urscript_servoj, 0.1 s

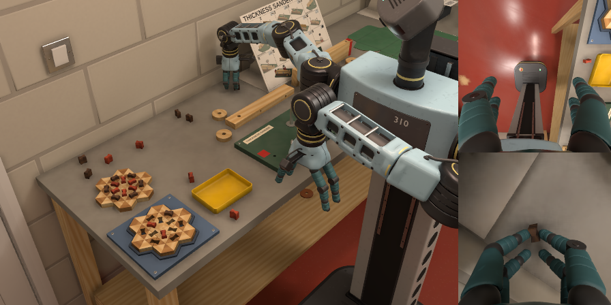R joints 90 130 -114 43 -76 71 52, -125 -772 25, -7 -6 -100, 76 64 -9, 11, tips 19 -14 131, 19 14 131, -19 14 131, -19 -14 131. L joints 105 9 -80 100 -73 99 3, 345 -51 245, 0 0 -100, 0 -100 0, 112, tips 19 66 131, 19 -66 131, -19 -66 131, -19 66 131. Torso joints 685. Base. Camera 1040 441 1001, -54 -58 -61, -71 70 -3
servoj([1.5686, 2.2662, -1.9910, 0.7485, -1.3276, 1.2305, 0.9024]) # right
rq_move(229) # right
set_thumb([0.019, -0.014, 0.131]) # right
set_index([0.019, 0.014, 0.131]) # right
set_middle([-0.019, 0.014, 0.131]) # right
set_ring([-0.019, -0.014, 0.131]) # right
servoj([1.8293, 0.1568, -1.3966, 1.7394, -1.2781, 1.7327, 0.0585]) # left
rq_move(0) # left
set_thumb([0.019, 0.066, 0.131]) # left
set_index([0.019, -0.066, 0.131]) # left
set_middle([-0.019, -0.066, 0.131]) # left
set_ring([-0.019, 0.066, 0.131]) # left
set_torso([0.685])
set_base([0.000, 0.000, 0.0000])

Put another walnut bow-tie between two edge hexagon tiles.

rq_move(246) # right
set_thumb([0.019, -0.011, 0.131]) # right
set_index([0.019, 0.009, 0.130]) # right
set_middle([-0.019, 0.011, 0.130]) # right
set_ring([-0.019, -0.010, 0.130]) # right
